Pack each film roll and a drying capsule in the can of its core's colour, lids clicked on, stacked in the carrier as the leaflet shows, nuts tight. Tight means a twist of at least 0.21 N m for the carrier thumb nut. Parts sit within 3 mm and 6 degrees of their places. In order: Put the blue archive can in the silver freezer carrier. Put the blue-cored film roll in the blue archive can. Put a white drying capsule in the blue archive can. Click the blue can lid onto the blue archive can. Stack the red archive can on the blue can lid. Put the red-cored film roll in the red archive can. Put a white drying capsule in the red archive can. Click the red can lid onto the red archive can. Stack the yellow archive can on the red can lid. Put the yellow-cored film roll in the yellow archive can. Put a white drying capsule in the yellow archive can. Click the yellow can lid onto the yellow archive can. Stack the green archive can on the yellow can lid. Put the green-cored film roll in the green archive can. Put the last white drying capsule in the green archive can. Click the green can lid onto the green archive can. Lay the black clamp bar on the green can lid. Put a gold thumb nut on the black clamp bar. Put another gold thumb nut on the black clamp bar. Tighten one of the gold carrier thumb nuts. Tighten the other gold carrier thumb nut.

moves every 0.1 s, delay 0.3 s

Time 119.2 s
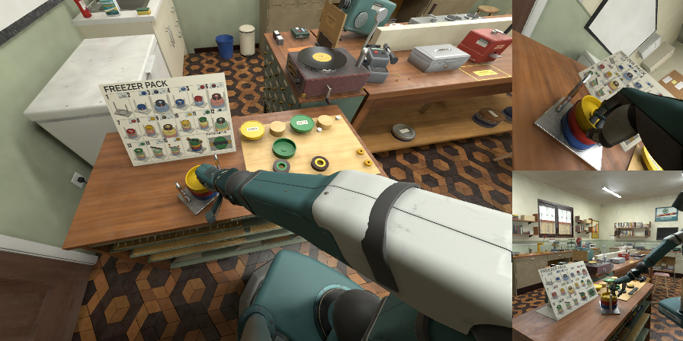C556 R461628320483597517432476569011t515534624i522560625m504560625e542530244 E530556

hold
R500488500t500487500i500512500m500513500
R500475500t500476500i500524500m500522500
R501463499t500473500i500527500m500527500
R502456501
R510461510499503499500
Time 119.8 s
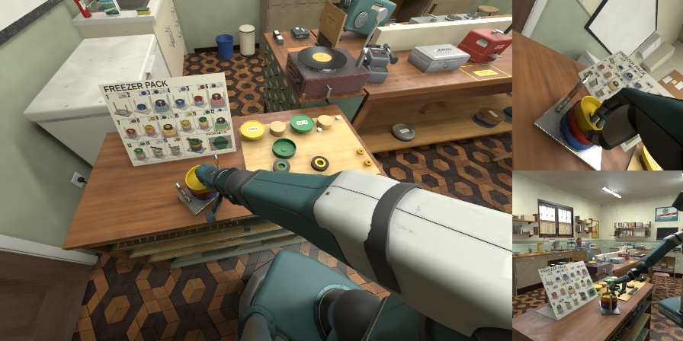C556 R461626320483597517432476569019t515530624i521563625m504564625e543530243 E530556

R520472519498507499500
R530489527498509498500
R537503532498511498500
R541509533498512498500
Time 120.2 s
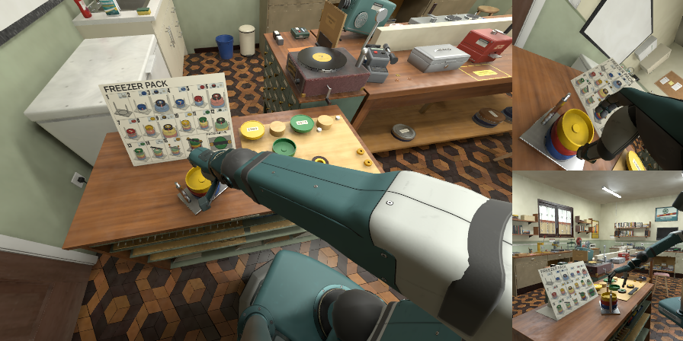C556 R463609322484597517433476570071t515504624i521590625m504590626e549530237 E530556

R544510531498512498500
R547510529497512498500
R549510528497512498500
R550510526497512498500
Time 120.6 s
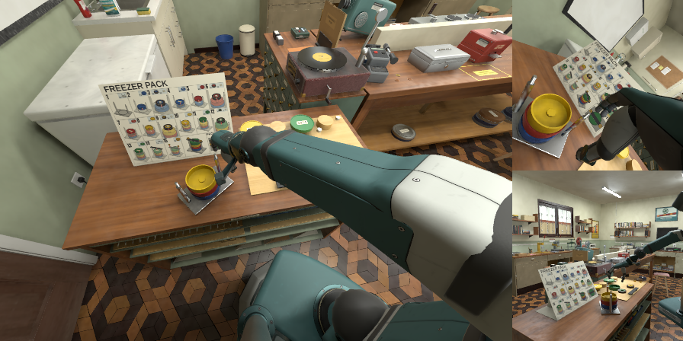C556 R478608334488598516445480581072t515503624i521590625m504590625e550529237 E530556

R551510523497512498500
R552510520497512498500
R553511519497512498500
R554510516498513499500
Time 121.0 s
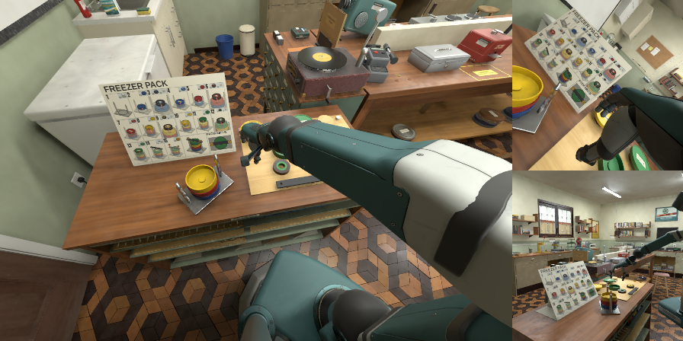C556 R497612345494599513460486591072t515503624i521590625m504590625e549530239 E530556

R555510514498513499500
R555510511497512499500
R556511509497512499500
R556510506497512499500
